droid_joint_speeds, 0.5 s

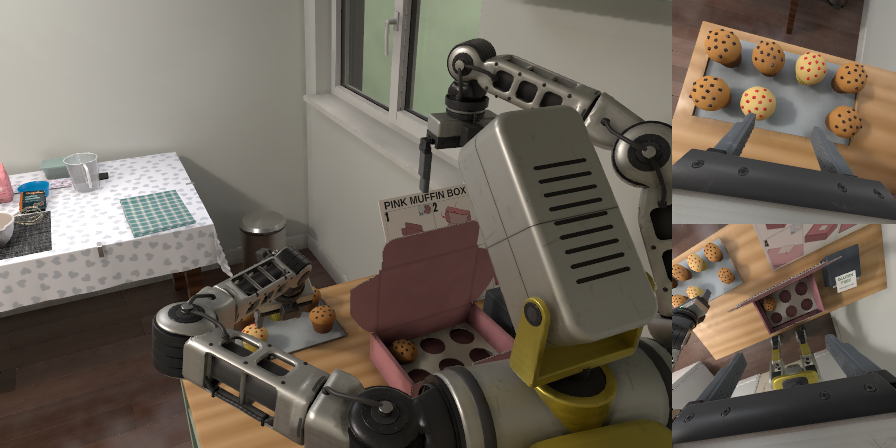R joints 147 -1 -130 51 -25 105 -141, 440 -36 1327, 0 0 -100, 0 -100 0, 110. L joints 97 51 -105 95 69 -65 62, 566 277 985, 45 9 -89, 19 -98 0, 77. Torso joints 449. Base. Camera -343 373 1711, 85 -21 -48, -23 -97 0

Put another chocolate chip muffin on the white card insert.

[0.00, -0.01, 0.00, -0.03, 0.00, 0.02, -0.01, 0.00, -0.14, -0.26, 0.09, -0.95, 0.23, 0.31, -0.67, 0.31, -0.005, 0.000, 0.000, 0.000]
